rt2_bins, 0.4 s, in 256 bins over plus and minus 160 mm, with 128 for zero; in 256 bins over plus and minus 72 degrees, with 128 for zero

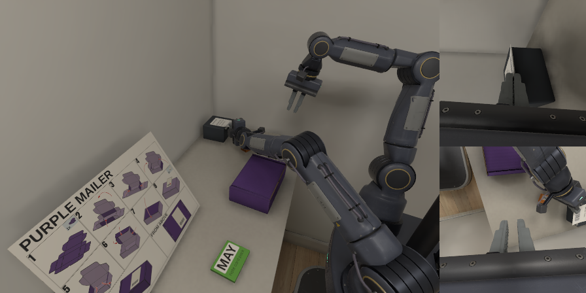R 421 -215 261, 21 1 -98, 98 3 21, 14. L 697 -279 82, 70 -68 -21, -15 14 -98, 0. Base. Camera 261 641 628, 40 -74 -54, -88 -48 0

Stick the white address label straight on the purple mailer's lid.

0 128 128 128 128 128 128 255 128 128 132 128 128 128 255 128 128 128
